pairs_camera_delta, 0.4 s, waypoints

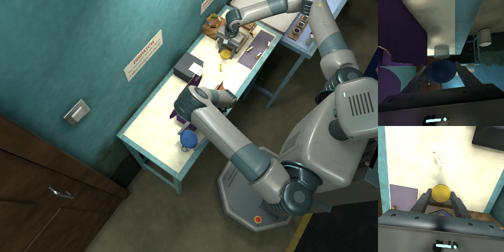R 204 -400 1453, -2 35 94, -84 -51 18, 61. L -5 66 1211, -68 72 13, 71 69 -11, 90. Base. Camera 2083, 2 -35 -94

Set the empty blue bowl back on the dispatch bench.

R: position x=+0 y=+0 z=+0 rotation rx=+0.1 ry=+0.0 rz=+0.0 grip=-15 | L: position x=-16 y=+8 z=-20 rotation rx=+21.4 ry=+13.7 rz=-5.2 grip=-6 | base forward=+0 left=+0 turn_left=+0.0
